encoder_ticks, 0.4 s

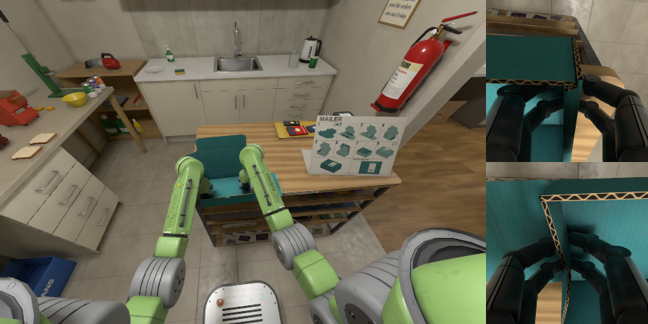R joints -15 -4 60 54 43 -127 -33, 546 -79 880, 15 1 -99, -4 100 0, 0, tips 18 -8 145, 18 8 145, -18 8 146, -18 -8 146. L joints -9 -23 79 49 37 -117 -40, 520 139 875, 19 1 -98, -5 100 0, 4, tips 18 12 143, 18 -8 140, -18 -9 142, -18 12 143. Torso joints 704. Base. Head -6 48. Camera 106 -8 1549, 66 -7 -74, -10 -99 0
1877,1999,2734,2658,2540,606,1677,0,18,-8,145,18,8,145,-18,8,146,-18,-8,146,1950,1791,2952,2602,2471,718,1594,4,18,12,143,18,-8,140,-18,-9,142,-18,12,143,704,0,0,2048,1983,2596

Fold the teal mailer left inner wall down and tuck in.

1881,2002,2804,2645,2621,491,1744,9,18,-14,146,18,14,146,-18,15,146,-18,-14,146,1935,1673,2931,2741,2365,876,1525,0,18,7,142,18,-3,140,-18,-2,140,-18,2,140,701,0,0,2048,1981,2596
